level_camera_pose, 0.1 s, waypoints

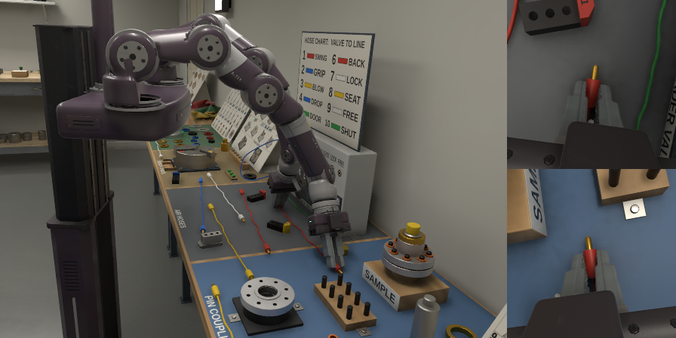R 226 532 900, 16 82 -55, -95 -1 -31, 13. L 105 533 1269, -13 91 40, 95 0 31, 14. Base. Camera 550, 1 31 95, 100 -4 0
R557633475516582445405499469013 L526633567487591540595500531014 B500500500

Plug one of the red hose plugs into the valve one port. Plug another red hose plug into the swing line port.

R557633475518582445405499469000 L526633567487590541595500531000 B500499499
